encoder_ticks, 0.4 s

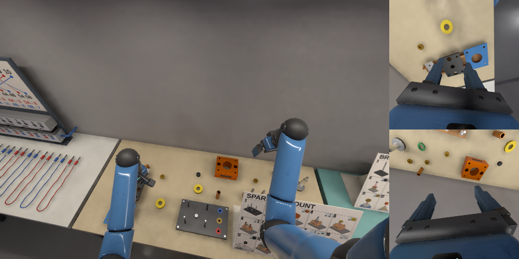R joints 21 16 115 7 -112 -24, 526 -361 1130, 32 0 -95, -11 99 -4, 94. L joints -5 8 103 -4 -110 47, 483 196 1009, 3 7 -100, -69 73 3, 50. Torso joints 841. Base. Camera 111 -9 1765, 66 -7 -74, -11 -99 0
2290,2225,3352,2129,771,1773,94,1992,2140,3224,2000,797,2580,50,841,0,0,2048

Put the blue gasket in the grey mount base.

2291,2223,3358,2130,769,1773,94,1992,2137,3230,2000,796,2580,50,841,26,-7,2055
